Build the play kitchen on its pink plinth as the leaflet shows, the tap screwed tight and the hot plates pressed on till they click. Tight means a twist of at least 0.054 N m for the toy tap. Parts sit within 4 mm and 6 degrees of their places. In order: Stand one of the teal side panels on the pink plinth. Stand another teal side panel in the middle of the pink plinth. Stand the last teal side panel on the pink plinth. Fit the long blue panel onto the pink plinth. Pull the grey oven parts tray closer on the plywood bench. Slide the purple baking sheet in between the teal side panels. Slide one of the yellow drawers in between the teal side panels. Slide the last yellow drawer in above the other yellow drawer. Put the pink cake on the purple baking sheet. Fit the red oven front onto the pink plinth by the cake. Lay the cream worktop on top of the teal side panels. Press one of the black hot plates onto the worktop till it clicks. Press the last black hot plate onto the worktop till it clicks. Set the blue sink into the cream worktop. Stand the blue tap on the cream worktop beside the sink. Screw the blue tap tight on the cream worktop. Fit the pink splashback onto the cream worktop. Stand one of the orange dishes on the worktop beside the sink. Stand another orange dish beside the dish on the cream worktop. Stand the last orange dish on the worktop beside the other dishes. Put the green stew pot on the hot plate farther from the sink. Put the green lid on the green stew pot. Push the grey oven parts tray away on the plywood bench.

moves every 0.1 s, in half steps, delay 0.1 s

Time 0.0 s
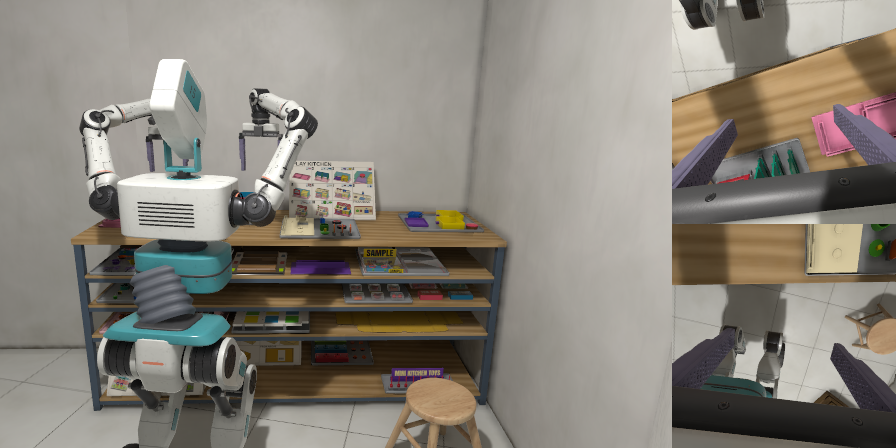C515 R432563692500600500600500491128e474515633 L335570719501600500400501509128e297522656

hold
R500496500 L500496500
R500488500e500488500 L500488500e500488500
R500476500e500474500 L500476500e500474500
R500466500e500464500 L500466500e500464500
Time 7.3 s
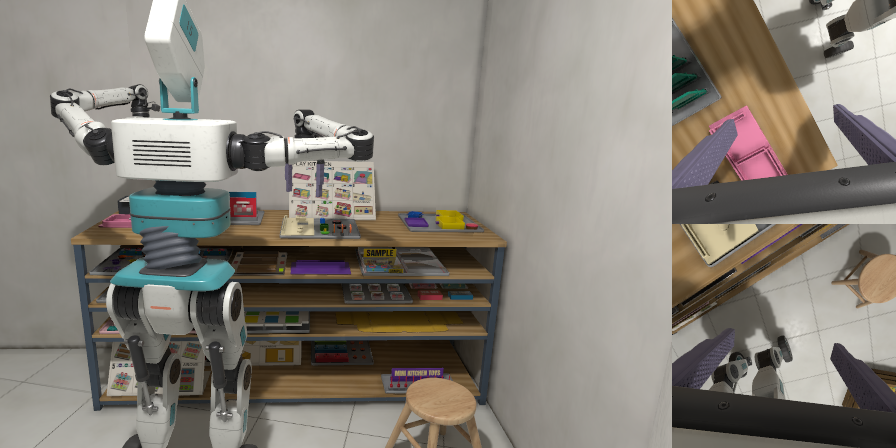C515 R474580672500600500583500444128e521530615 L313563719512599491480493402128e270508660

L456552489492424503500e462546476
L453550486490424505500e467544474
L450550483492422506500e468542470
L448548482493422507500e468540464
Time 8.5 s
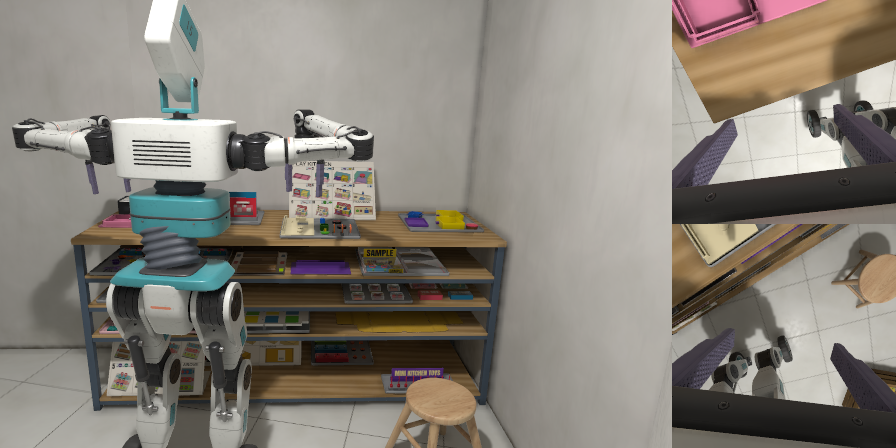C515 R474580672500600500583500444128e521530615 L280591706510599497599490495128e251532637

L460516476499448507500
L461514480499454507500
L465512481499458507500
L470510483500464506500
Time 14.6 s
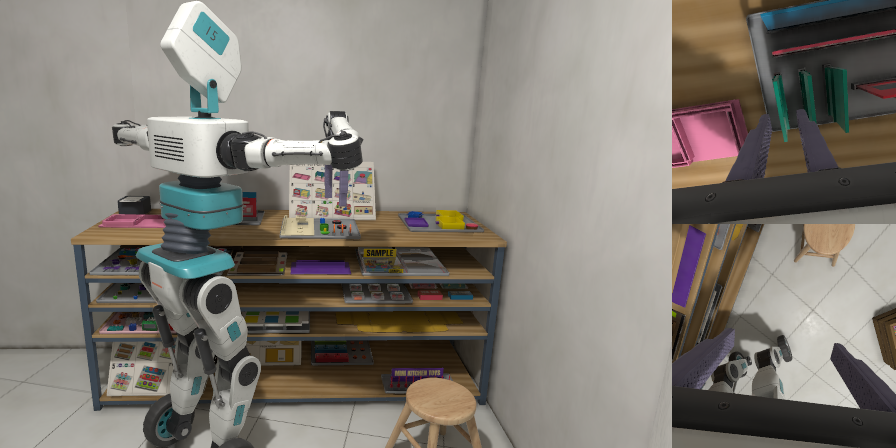C515 R503580641500600500536500407128e509530568 L343599781500600500600500506034e289535729

L499520499
L497534497500498500500
L496546496
L496552496500498500500
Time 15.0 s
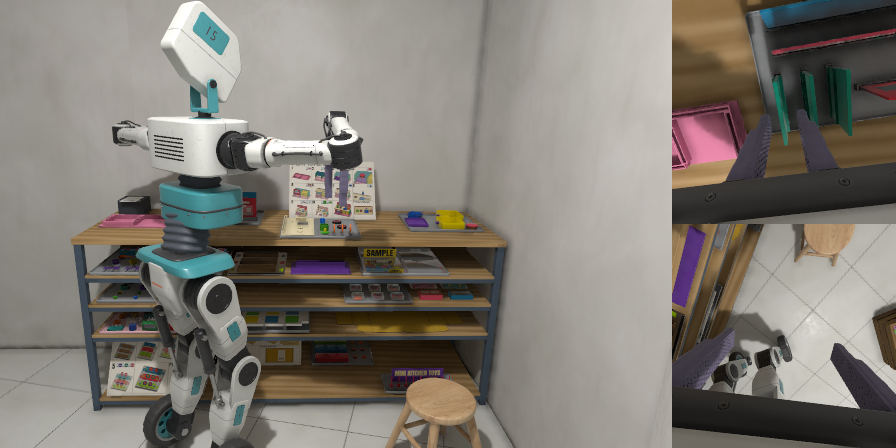C515 R503580641500600500536500407128e509530568 L343603780500600500600500506034e288535729

L496550499
L497538500
L499524499
L499512499
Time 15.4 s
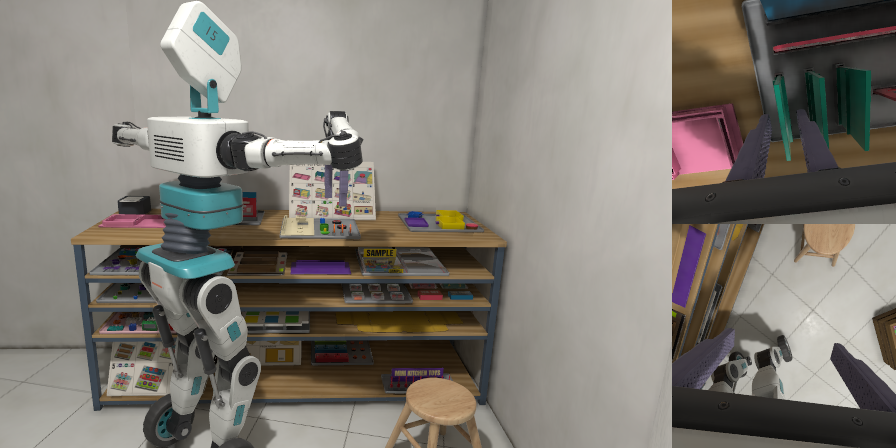C515 R503580641500600500536500407128e509530568 L342614780500600500600500507034e288536729

L500504500
hold
L500500500500500500466
hold
hold
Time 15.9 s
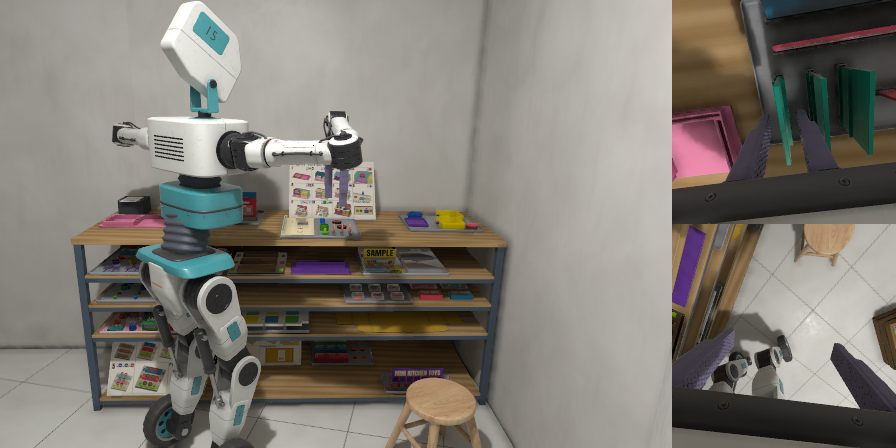C515 R503580641500600500536500407128e509530568 L342615780500600500600500507034e288536729

hold
hold
hold
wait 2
L501488499
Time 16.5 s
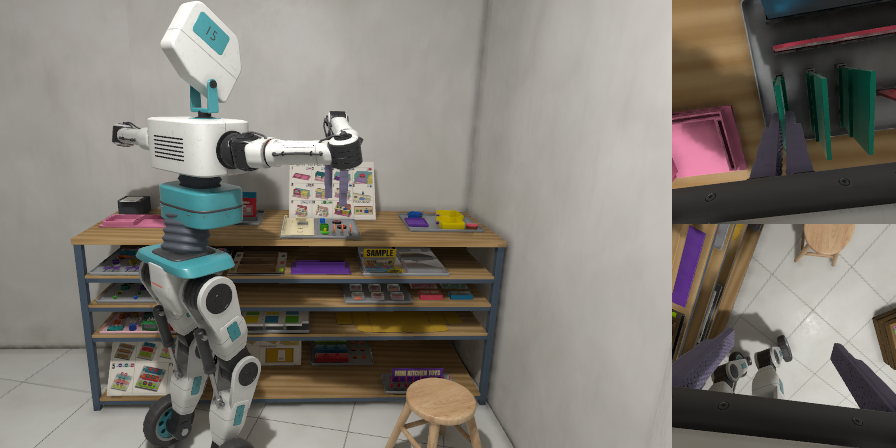C515 R503580641500600500536500407128e509530568 L342615780500600500600500507005e288536729

L499474499
L484460496
L463452493
L433466487
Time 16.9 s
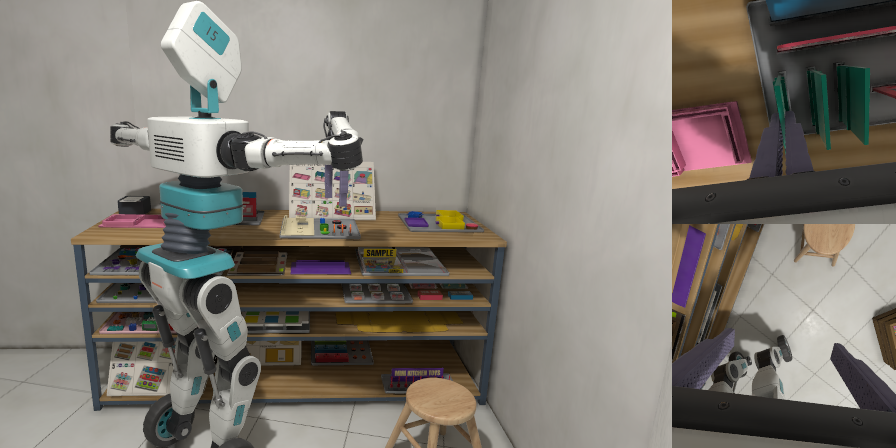C515 R503580641500600500536500407128e509530568 L339609779500600500600500507005e287535727

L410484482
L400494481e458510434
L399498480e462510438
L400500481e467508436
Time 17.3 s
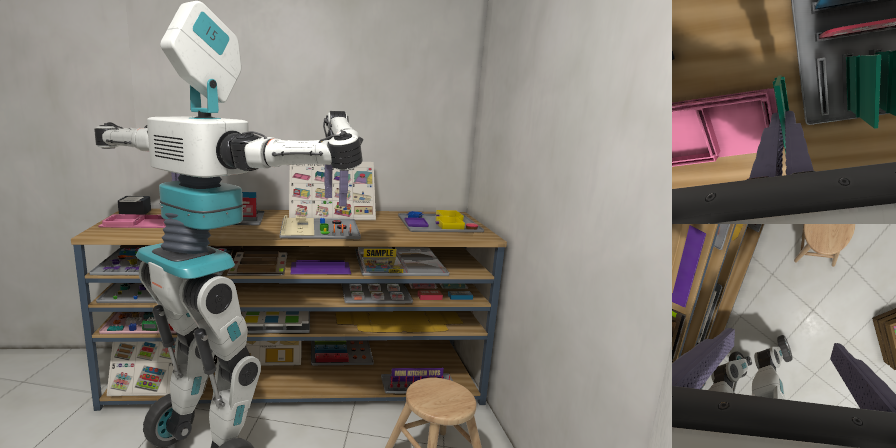C515 R503580641500600500536500407128e509530568 L320605775501600500600499507005e278536714

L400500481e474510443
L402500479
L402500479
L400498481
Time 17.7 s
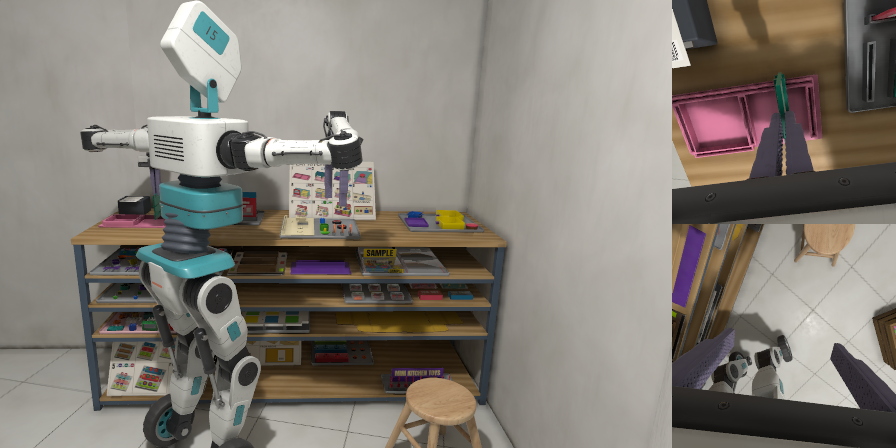C515 R503580641500600500536500407128e509529568 L298605770501600500600499507005e272538701

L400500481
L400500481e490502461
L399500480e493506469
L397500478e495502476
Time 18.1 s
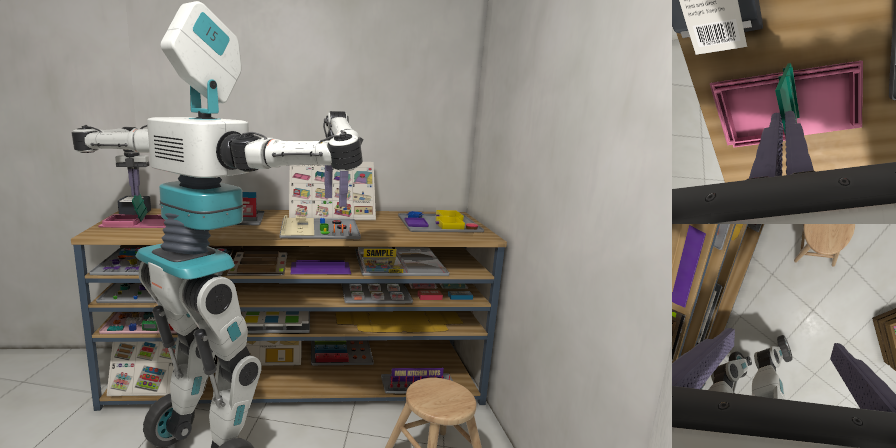C515 R503580641500600500536500407128e509530568 L276605765501600500600499507000e269538691

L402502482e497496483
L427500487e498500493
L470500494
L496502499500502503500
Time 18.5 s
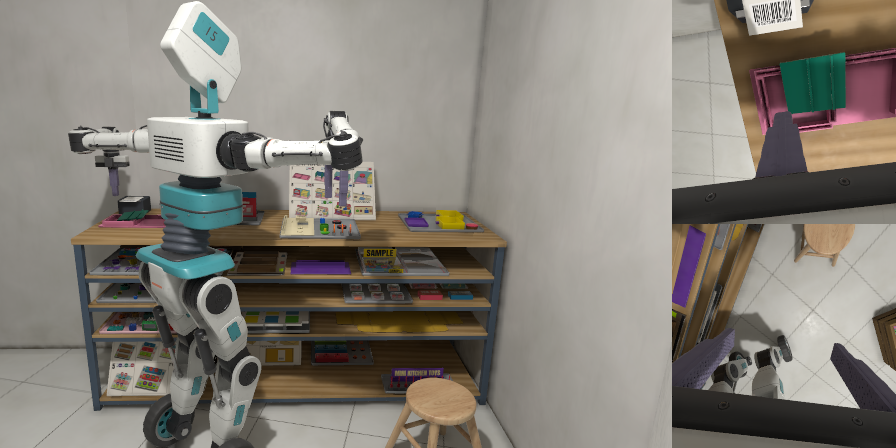C515 R503580641500600500536500407128e509530568 L258605761501600500600499507000e269539686

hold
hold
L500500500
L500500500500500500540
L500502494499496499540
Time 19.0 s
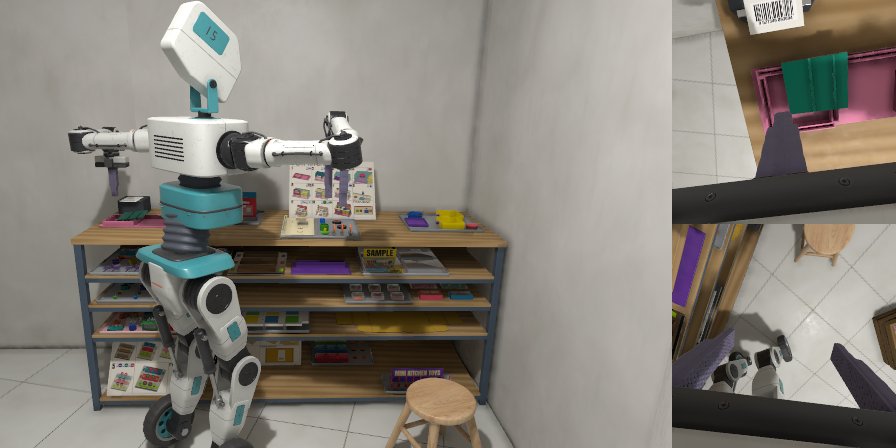C515 R503580641500600500536500407128e509530568 L258605760500600500600500506000e269538686

L500504489496488499540
L496506480491480497540
L496508475487472496540
L499510472486468495540
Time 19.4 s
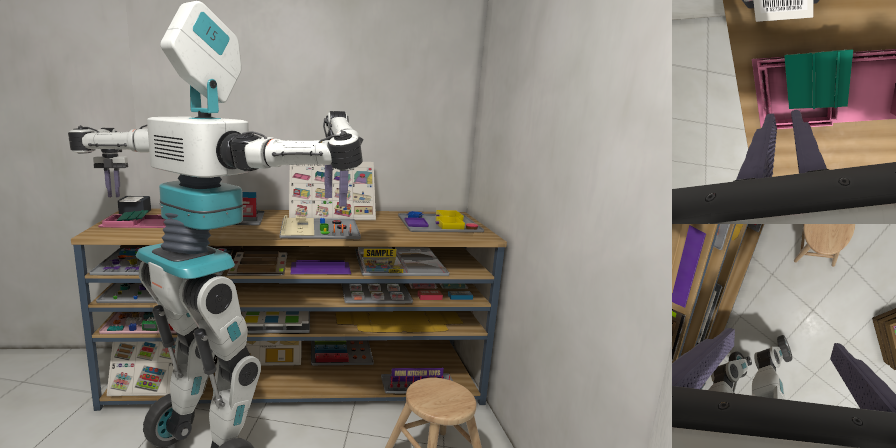C515 R503580641500600500536500407128e509530568 L257606757502600496598499518032e269538686

L502510472488468495540
L506510473488468495540e500508500
L509510476487468493538
L512510481488470492500
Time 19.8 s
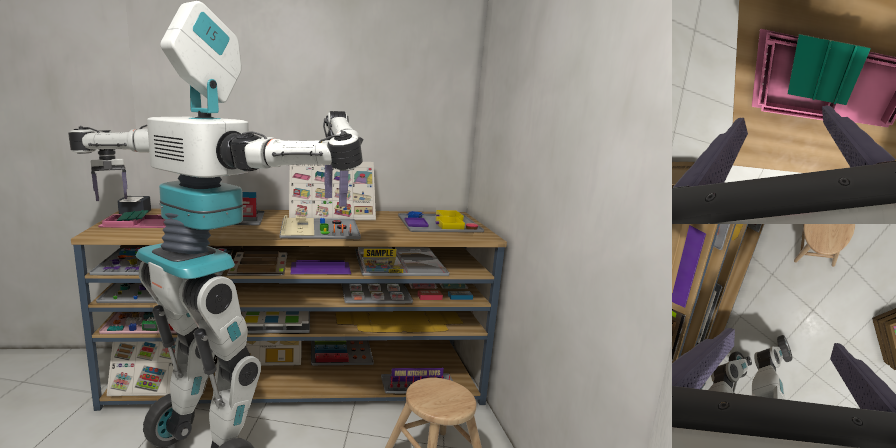C515 R503580641500600500536500407128e509530568 L258608751508599487591498542110e269538686

L515508484488470492500
L515508487490468490500
L518510489490468490500
L520510494491468489500
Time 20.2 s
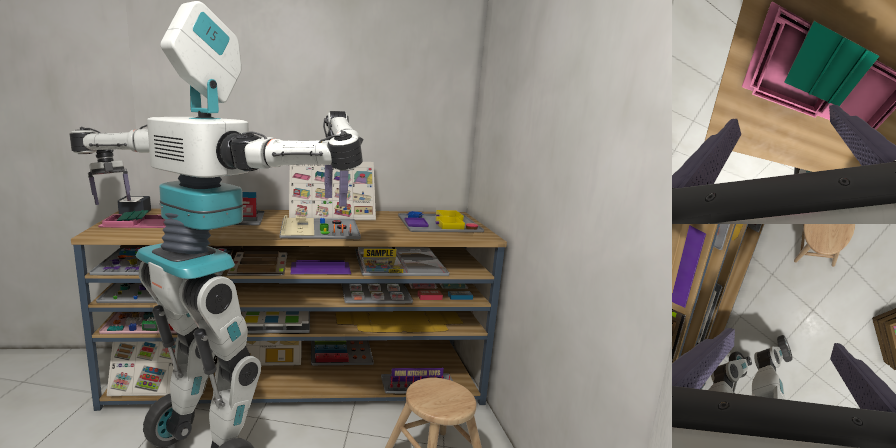C515 R503580641500600500536500407128e509530568 L262611748519597483578496563118e269539687

L521508498491468489500e503516503
L523508502491470489500
L521508506492470488500
L522510509495468487500
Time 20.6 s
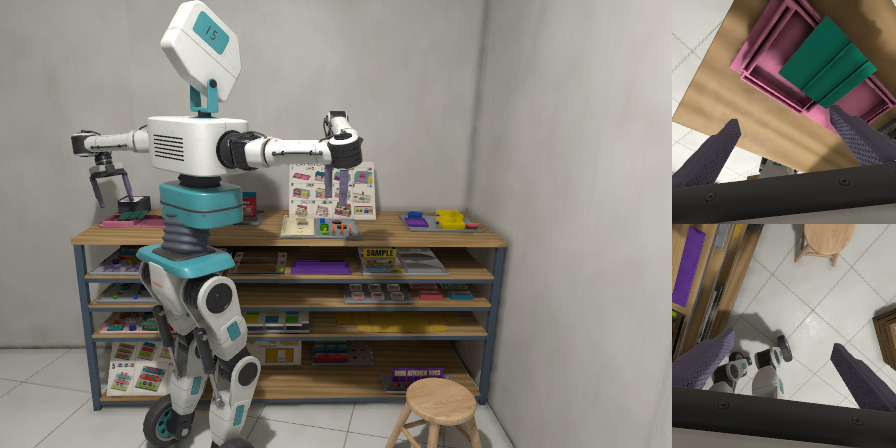C515 R503580641500600500536500407128e509529568 L267613748532593482560495580118e269542689

L522508515495468487500
L522508518495470487500
L522508523495470487500
L519508526497468486500e504522507
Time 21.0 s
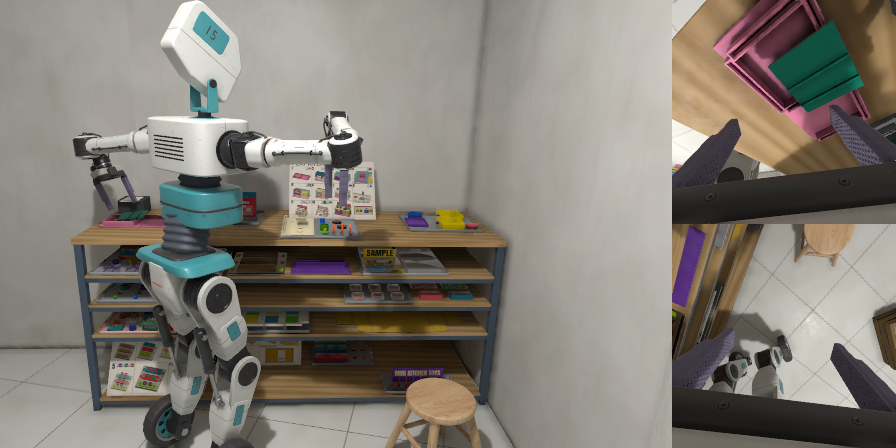C515 R503580641500600500536500407128e509529568 L271614751545589488538493592118e270544690

L515508531498468487500
L514508535499468486500
L513508539499468486500
L509508541501468487500
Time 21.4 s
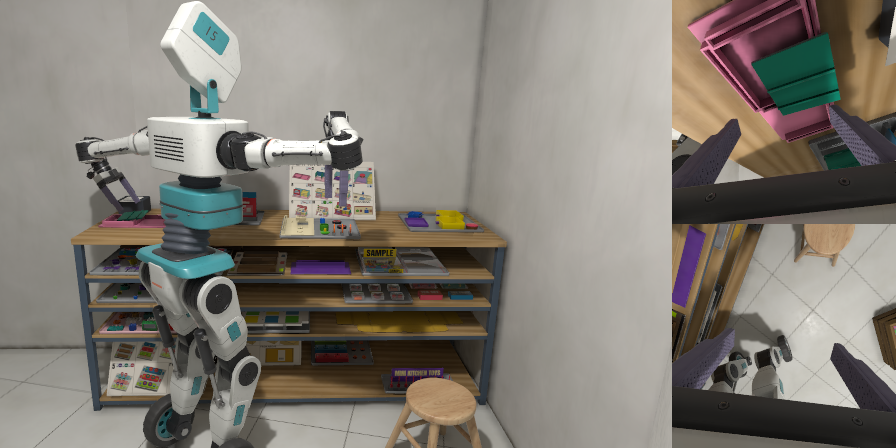C515 R503580641500600500536500407128e509530568 L275616759556583500513492599118e271548692

L507508542502470489500
L504514534501478490500
L502520518500488494500
L500516508501494499500
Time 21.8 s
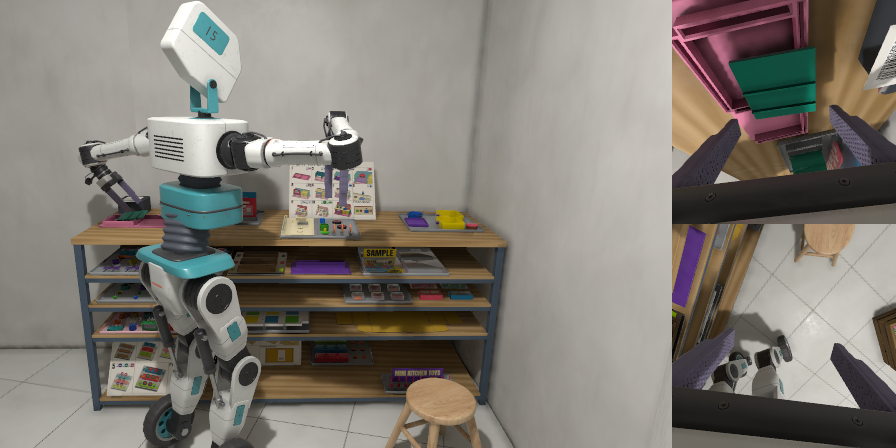C515 R503580641500600500536500407128e509530568 L276619767562578511493491599118e272552695

hold
hold
hold
L496508499
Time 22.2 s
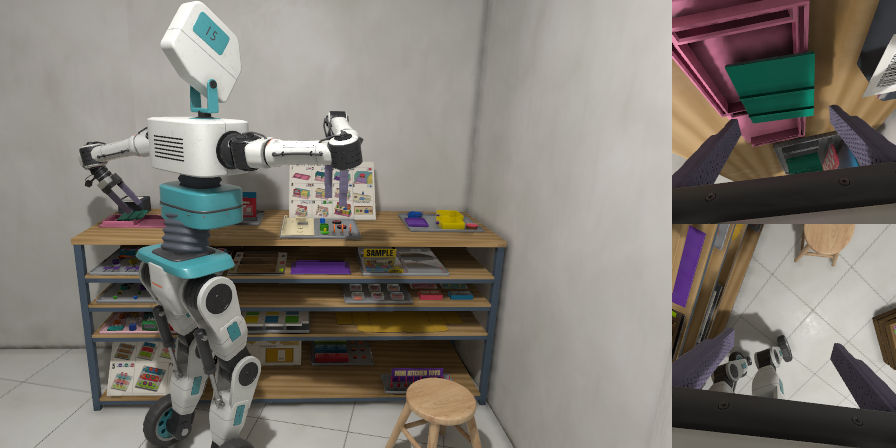C515 R503580641500600500536500407128e509530568 L276620767562578513491490599118e273553695

L494518497
L493528499501500499500
L492534500503498500500
L493530502
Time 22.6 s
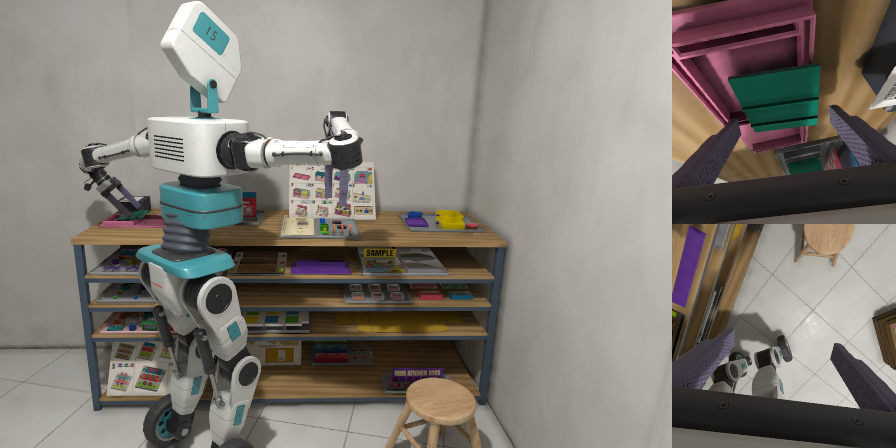C515 R503580641500600500536500407128e509530568 L275625767562577514491490599118e273554697

L496522499500500500500
L500516500
L500514500
hold
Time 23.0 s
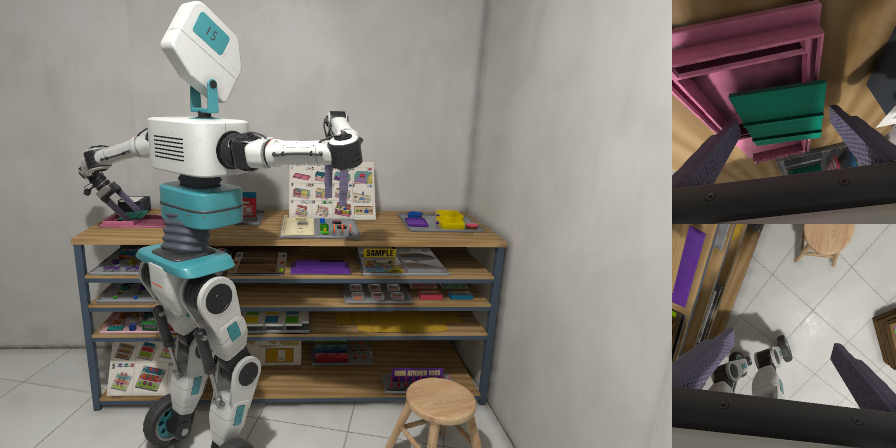C515 R503580641500600500536500407128e509530568 L274630767562577514491489599118e274557699

hold
L500500500500500500460
L500500500500500500460
L500500500500500500460
L500500500500500500460
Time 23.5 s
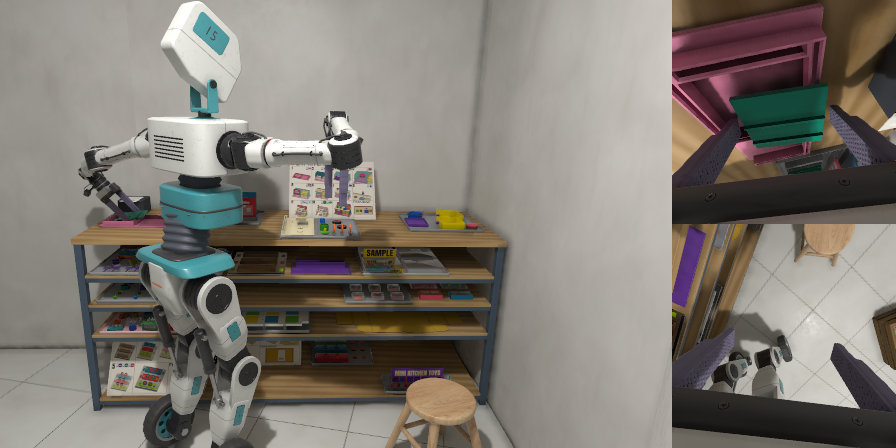C515 R503580641500600500536500407128e509530568 L274630767562577514491489599117e275557699

L500500500500500500460
L500500500500500500490
L500500500500500500490
L500500500500500500490
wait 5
L500488500e500502492
L500474500
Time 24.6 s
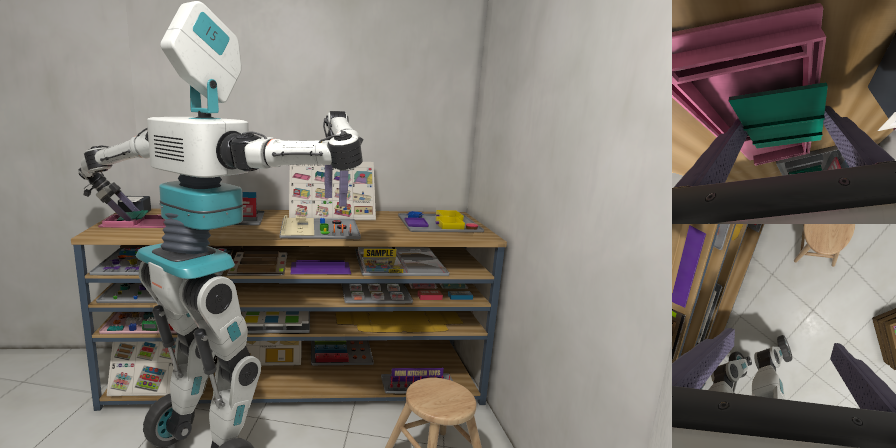C515 R503580641500600500536500407128e509530568 L274630767562577514491489599099e275557699

L499460499500500503500
L496454499500500508500
L489470498498500520500
L483490495497498530500
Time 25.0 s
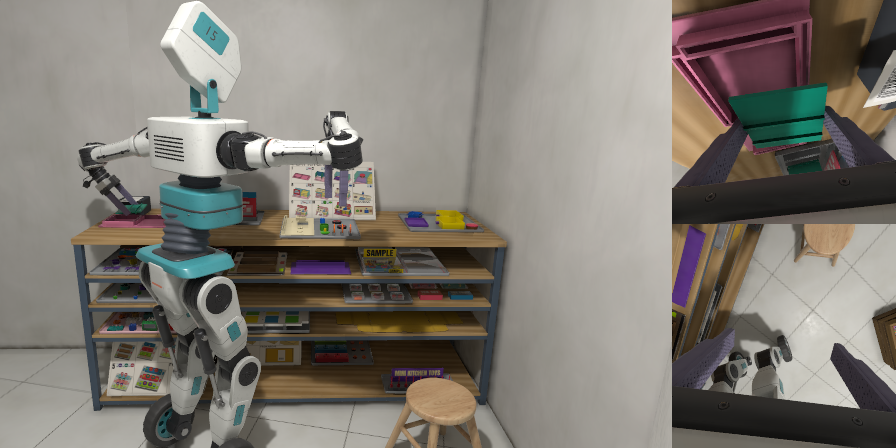C515 R503580641500600500536500407128e509530568 L273622767557581514491489599099e273554695

L480498495497498535500
L480500495497498535500
L480500495497498535500e492474479
L479500494496498537500e494474486
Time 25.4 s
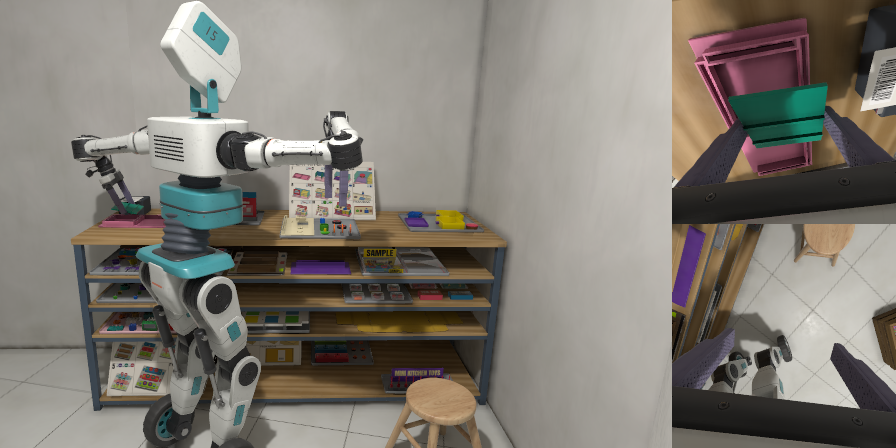C515 R503580641500600500536500407128e509530568 L269621765533594512493490599099e270546688

L479498494496498537500e495470487
L479498494497500535500e497470492
L477496495497500535500e499472499
L477496495496498537500
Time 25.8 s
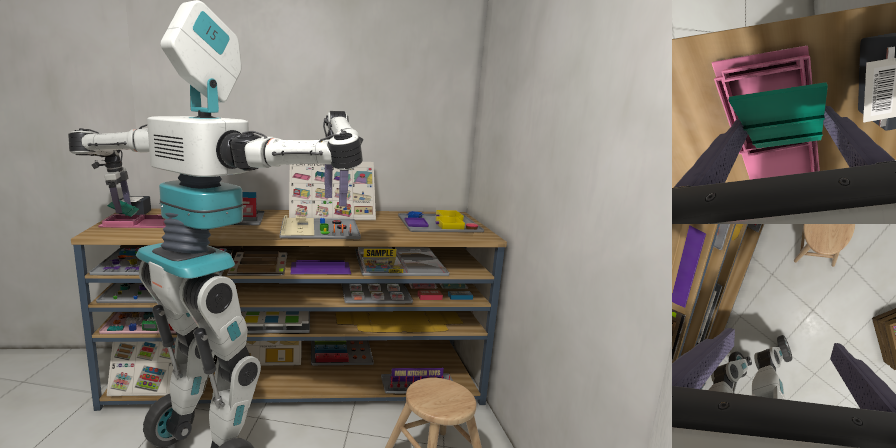C515 R503580641500600500536500407128e509529568 L264621764506599509494492599099e269540685

L480496495496498537500
L480494495496498537500
L479494494496498537500
L479494494496498537500
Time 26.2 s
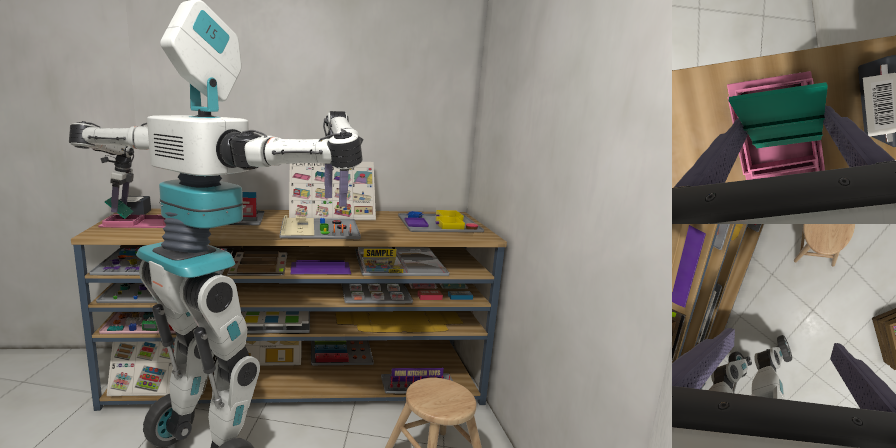C515 R503580641500600500536500407128e509529568 L259620763477597505495494600099e269534687

L479492494496498537500
L480492495496500537500e507494525
L481492494496500537500
L480490492496498537500
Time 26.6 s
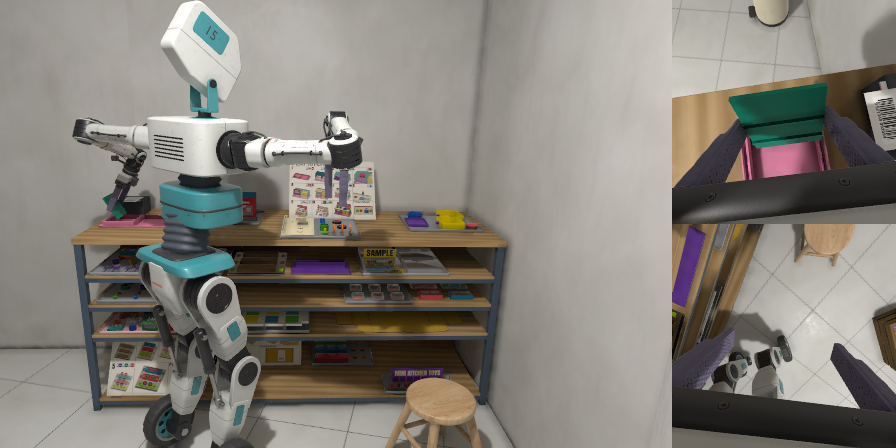C515 R503580641500600500536500407128e509529568 L254619761451587501495496600099e270530693

L479488494496498537500
L480490495496498537500
L483488495497498535500
L484488493496498534500
